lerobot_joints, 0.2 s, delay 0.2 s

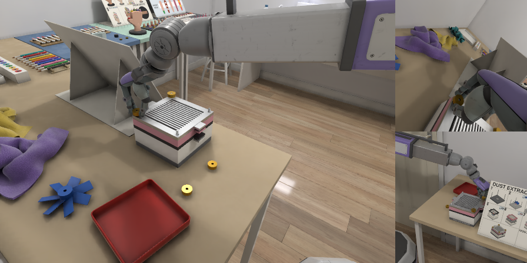R joints -9 80 186 -10 -45 16, 809 114 878, -1 -1 -100, 100 -4 -1, 17, tips 15 30 122, 24 61 123, 7 63 124, -8 28 66, -17 30 57. Torso joints 695. Base. Camera 391 517 1216, 40 -71 -58, -85 -52 5
{"j1.pos": -9.1, "j2.pos": 80.1, "j3.pos": 186.2, "j4.pos": -10.2, "j5.pos": -44.6, "j6.pos": 16.3, "grip.pos": 18, "thumb_x.pos": 15.1, "thumb_y.pos": 30.2, "thumb_z.pos": 122.0, "index_x.pos": 24.2, "index_y.pos": 61.0, "index_z.pos": 122.6, "middle_x.pos": 6.9, "middle_y.pos": 62.6, "middle_z.pos": 123.7, "ring_x.pos": -8.1, "ring_y.pos": 28.4, "ring_z.pos": 66.3, "little_x.pos": -16.8, "little_y.pos": 30.5, "little_z.pos": 57.4, "t1.pos": 694.7, "forward.pos": 0.0, "left.pos": 0.0, "turn_left.pos": 0.0}

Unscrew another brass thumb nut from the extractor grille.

{"j1.pos": -1.8, "j2.pos": 80.6, "j3.pos": 221.6, "j4.pos": 30.1, "j5.pos": -56.3, "j6.pos": -55.3, "grip.pos": 2, "thumb_x.pos": 16.4, "thumb_y.pos": 50.7, "thumb_z.pos": 114.7, "index_x.pos": 22.3, "index_y.pos": 51.7, "index_z.pos": 120.6, "middle_x.pos": 6.0, "middle_y.pos": 49.3, "middle_z.pos": 118.3, "ring_x.pos": -8.1, "ring_y.pos": 28.4, "ring_z.pos": 63.2, "little_x.pos": -16.5, "little_y.pos": 30.5, "little_z.pos": 57.6, "t1.pos": 694.6, "forward.pos": -0.1, "left.pos": 0.0, "turn_left.pos": 0.0}
